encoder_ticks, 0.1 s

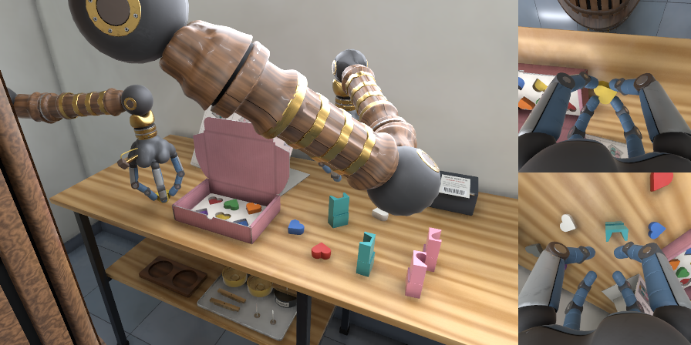R joints 60 52 -79 103 54 -106 -56, 650 -336 946, 0 0 -100, 0 100 0, 55, tips 0 -38 179, 37 0 179, 0 37 179, -37 0 179. L joints 65 56 -116 131 51 -90 32, 426 138 872, -1 -10 -99, -76 65 -6, 33, tips 0 26 177, 30 1 178, 1 -27 178, -29 0 179. Torso joints 428. Base. Camera -242 -589 1425, 76 45 -47, 48 -87 -4
2734,2642,1145,3220,2662,840,1408,55,0,-38,179,37,0,179,0,37,179,-37,0,179,2784,2686,733,3539,2626,1024,2408,33,0,26,177,30,1,178,1,-27,178,-29,0,179,428,0,0,2048

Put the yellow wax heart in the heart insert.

2734,2642,1146,3220,2663,840,1407,56,0,-37,178,38,0,179,0,38,179,-38,0,179,2731,2642,813,3534,2651,933,2561,18,0,18,174,15,0,172,0,-14,172,-12,0,171,428,0,0,2048
